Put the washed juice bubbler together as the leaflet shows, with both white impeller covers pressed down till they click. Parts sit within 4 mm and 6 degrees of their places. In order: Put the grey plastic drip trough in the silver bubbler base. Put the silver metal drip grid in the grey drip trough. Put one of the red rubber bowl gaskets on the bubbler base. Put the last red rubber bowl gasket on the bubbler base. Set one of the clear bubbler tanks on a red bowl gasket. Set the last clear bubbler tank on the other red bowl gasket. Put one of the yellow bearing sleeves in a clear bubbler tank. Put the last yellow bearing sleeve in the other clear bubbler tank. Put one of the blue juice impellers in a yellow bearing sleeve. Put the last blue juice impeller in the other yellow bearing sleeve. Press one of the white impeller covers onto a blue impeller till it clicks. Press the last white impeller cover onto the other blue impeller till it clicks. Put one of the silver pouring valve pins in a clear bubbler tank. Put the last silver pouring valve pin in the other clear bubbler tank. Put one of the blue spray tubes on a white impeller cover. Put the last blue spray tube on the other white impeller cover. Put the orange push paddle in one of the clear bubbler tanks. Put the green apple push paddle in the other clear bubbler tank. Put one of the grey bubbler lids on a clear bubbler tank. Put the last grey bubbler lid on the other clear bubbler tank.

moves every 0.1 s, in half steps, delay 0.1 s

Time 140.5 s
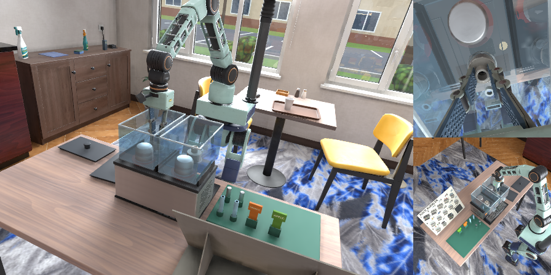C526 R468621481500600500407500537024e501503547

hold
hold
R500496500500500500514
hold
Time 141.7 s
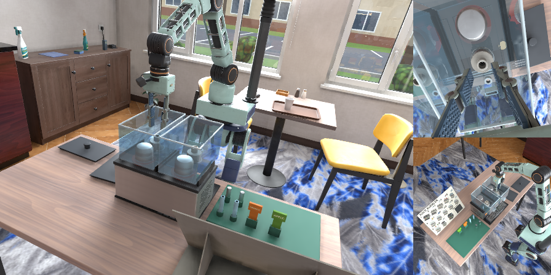C526 R469602481500600500407500537038e506498553

R547422486
R577452477
R597482473500500500497
R604496473
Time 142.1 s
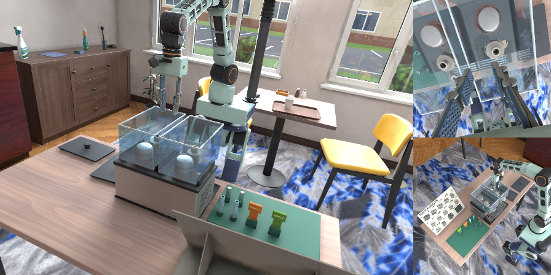C526 R484590477500600500407500537038e513495556

R608500473
R604500471
R605500470
R605502470
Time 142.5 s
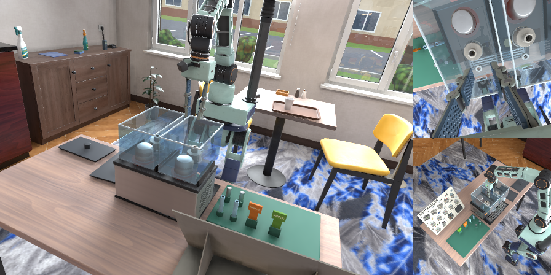C526 R507590471500600500407500537035e519494554

R602502471500500500497
R604502473
R606504474501498498497
R600510472e515514469
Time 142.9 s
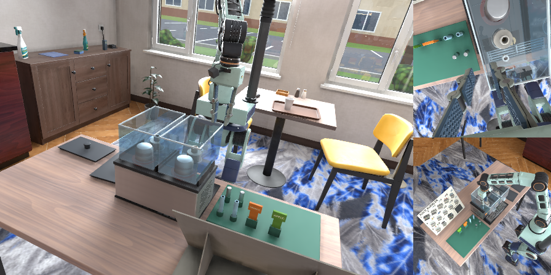C526 R530590465499600501407499537032e524496549

R582532477e509516465
R549564485
R521584494498500499500
R505592497
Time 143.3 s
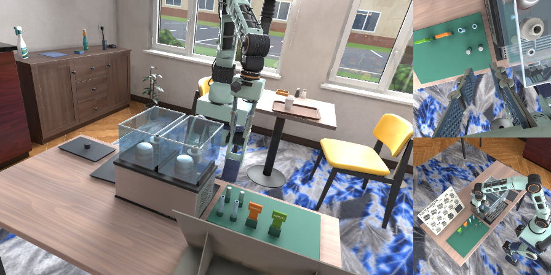C526 R543603461499600501407499537032e526500541

R500590500
R497588501
R499588502
R499592502
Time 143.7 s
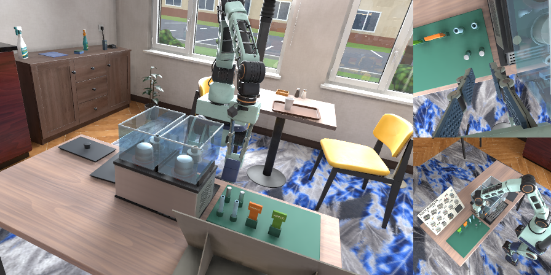C526 R543623461500600501407500537032e525505533

R500588500
R500586500
R500578500
R500560500
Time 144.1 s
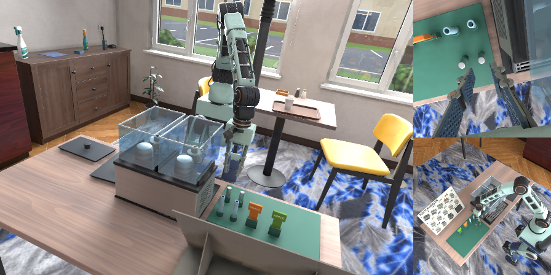C526 R543641461500600501407500537032e526513524

R499536502
hold
R500502500
hold
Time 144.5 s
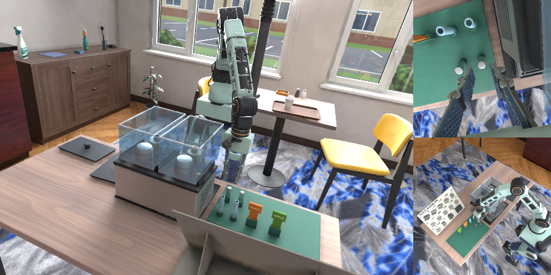C526 R543646461500600500407500537032e526515522

hold
R501520498
R501540498
R499548497
R498546499
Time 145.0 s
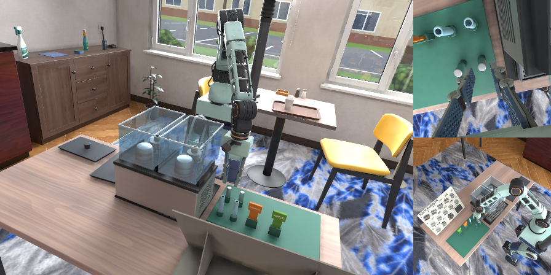C526 R543652461500600500407500537032e526519518

R500538500
R503526499e494518487
R500512500e494510494
hold
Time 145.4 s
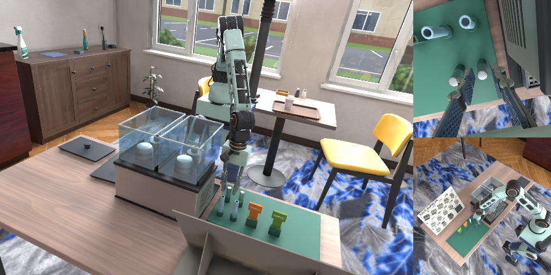C526 R543659461500600500407500537032e526523516

hold
R500500500500500500468
hold
hold
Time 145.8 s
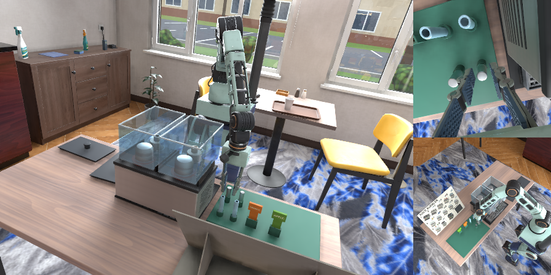C526 R543659461500600500407500537025e526523516

hold
hold
hold
hold
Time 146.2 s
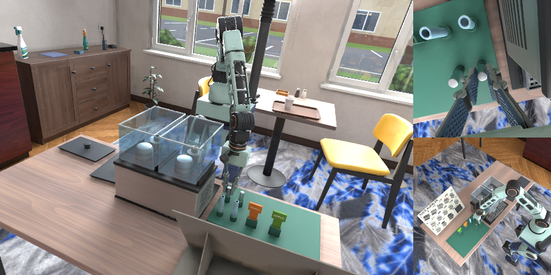C526 R543659461500600500407500537017e526523516

hold
R500480500
R500458500
R500442500
R502434501
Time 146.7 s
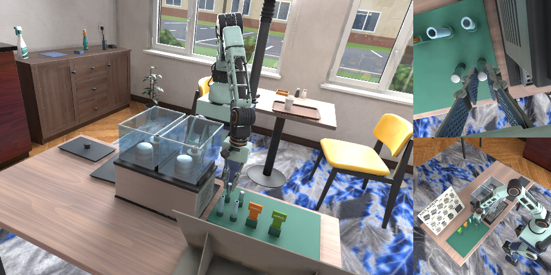C526 R542652461500600500407500537017e525518519

R500416500
R500402500
R500396500
R503394499
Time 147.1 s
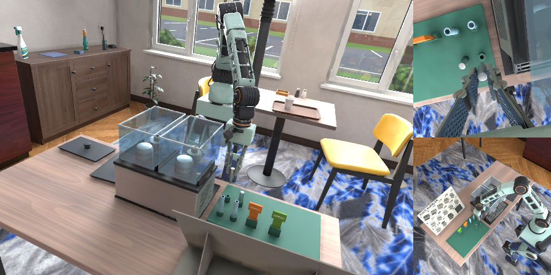C526 R543632461500600500407500537017e525509529

R500394500
R500392500
R496392501
R491394503
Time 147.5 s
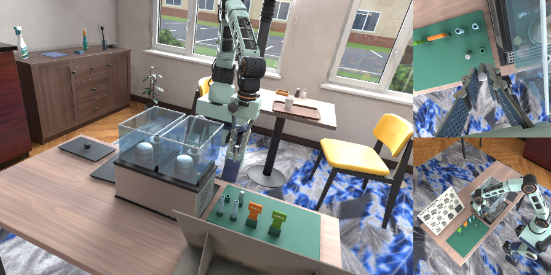C526 R542608461500600500407500537017e526501539

R480400510
R469404517
R454410523
R442420529
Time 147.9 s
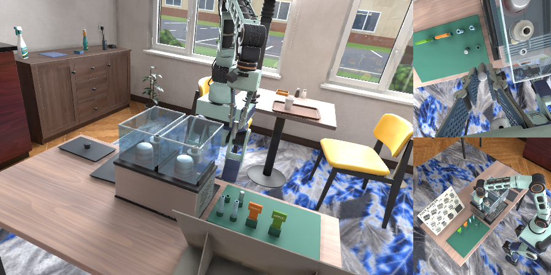C526 R536586465500600500407500537017e526496550

R429442535
R416458544
R408480547
R406496549
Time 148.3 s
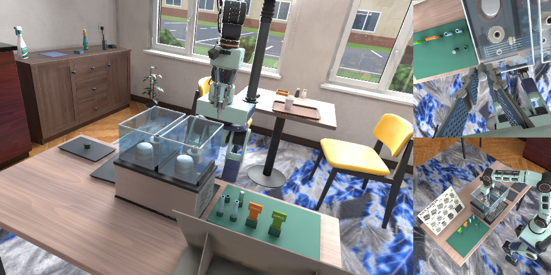C526 R518577473500600500407500537017e524492560

R404504548
R406504549
R406504549
R406504549
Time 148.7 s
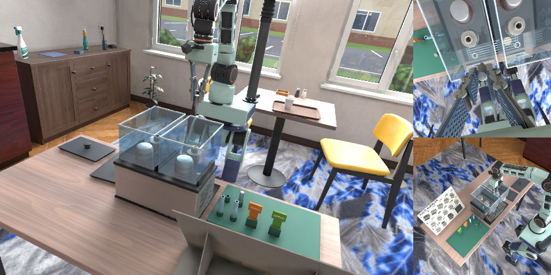C526 R497578484500600500407500537017e523490566

R408508549
R411514546
R424536538
R442562529
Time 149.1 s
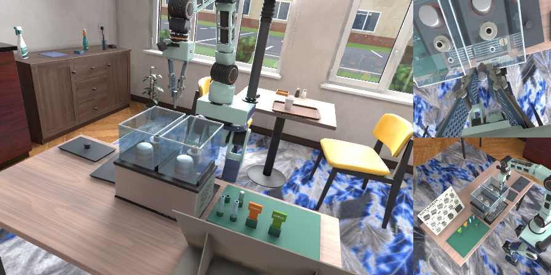C526 R479582494500600500407500537017e520490568

R467578516
R490582505
R499588502
R502582501e473512479
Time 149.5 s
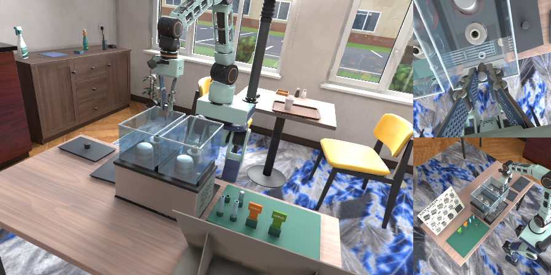C526 R474600496500600501407500537017e515492564

R500564500
R500548500
R502526501
R500512500
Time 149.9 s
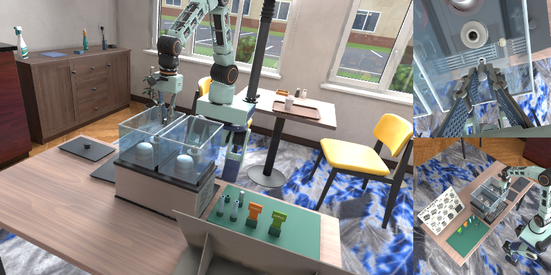C526 R474612496500600500407500537017e511494560

R500504500
hold
hold
hold
R500504500500498500500
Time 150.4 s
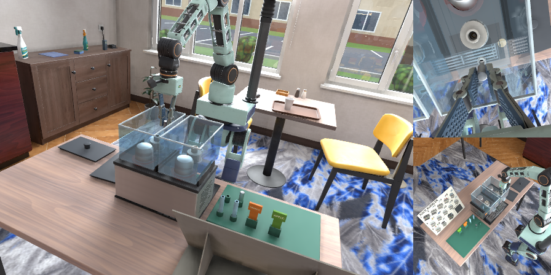C526 R474612496500600500407500537017e511494560

R501510498
R500512500500496500500
R500510500499494502500
R502508501
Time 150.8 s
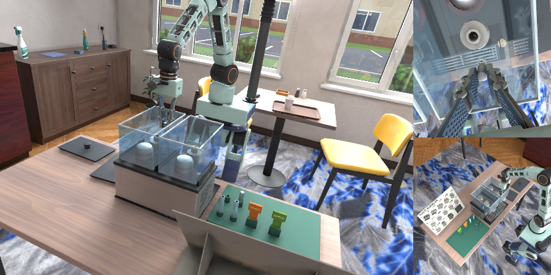C526 R474614496499600500406499534017e510495559

R502508501500496500500
R500508500500494500500
R498508499
R500506500500498500500
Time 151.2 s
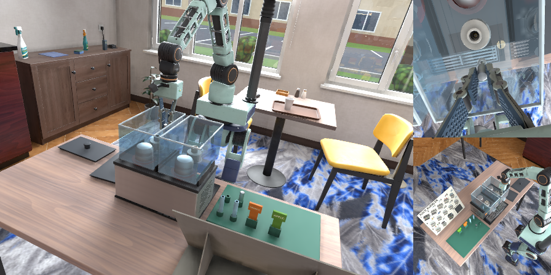C526 R474616496499600500405499531017e509495559

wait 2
R500498500
R500500500
R500512500
R500522500
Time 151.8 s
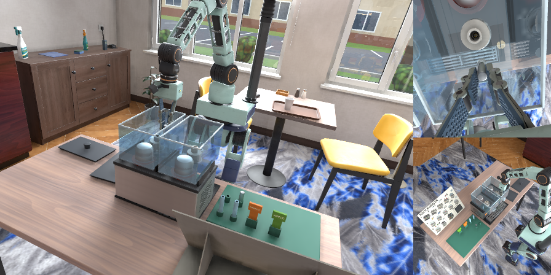C526 R474617496499600500405499530017e509495558

R500524500
R500518500500500500511
R500510500
hold
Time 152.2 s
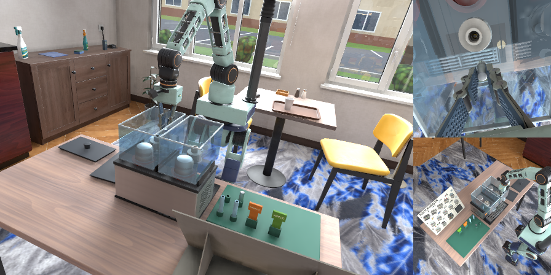C526 R474622496499600500405499530021e507497556

hold
R500496500
R502476501
R502452501
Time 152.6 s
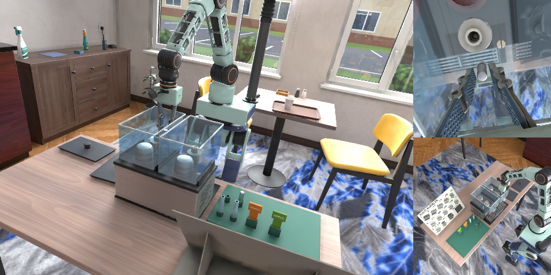C526 R474621496499600500405499530028e508496557

R500428500
R501410498
R506398496
R517402493
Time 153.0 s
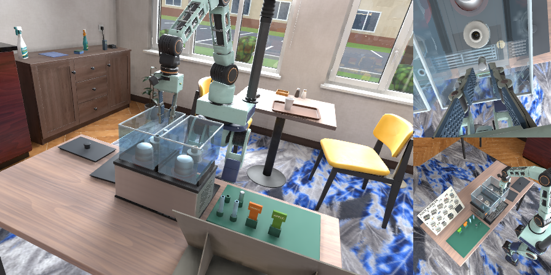C526 R475604496499600500405499530028e515492564

R543424478
R566446465501502498500
R584470456
R592486453500502500500
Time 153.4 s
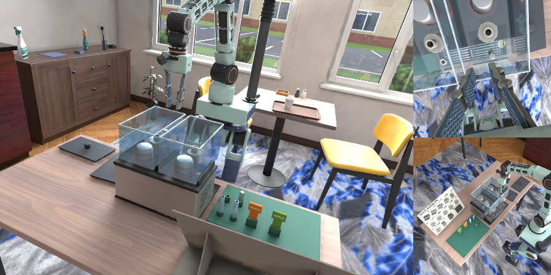C526 R485589490499600500405499531028e520490567

R594496453500502500500
R593496455501502498500
R594496453501504498500
R596496452501502498503
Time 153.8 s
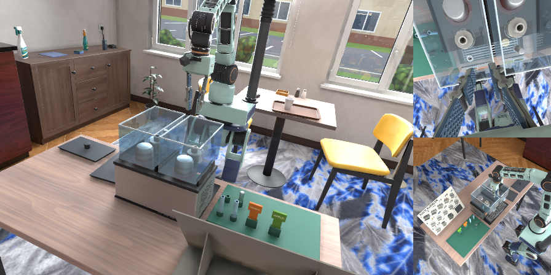C526 R506587480499600500406499533028e523491562

R591498454500502500503
R594500453498502499503
R589516454498502499500
R583536458499502497500
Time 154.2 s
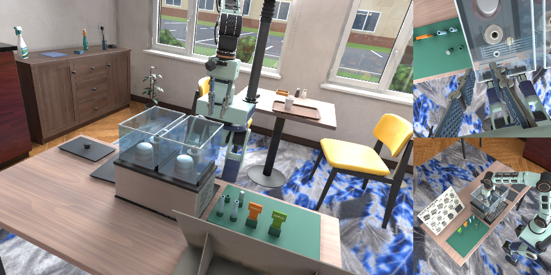C526 R526587470499600500406499535031e525494553

R571560465
R553578473
R540590480
R535598482498502499500e498530449
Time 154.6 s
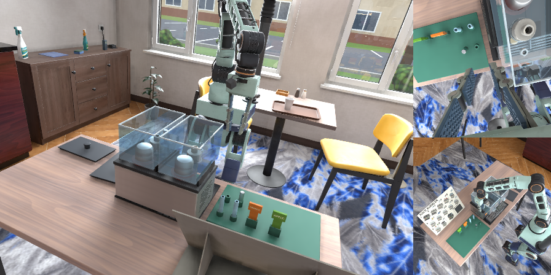C526 R541601463500600501406499535031e526500542

R531600483
R530598485
R532598485
R530596485
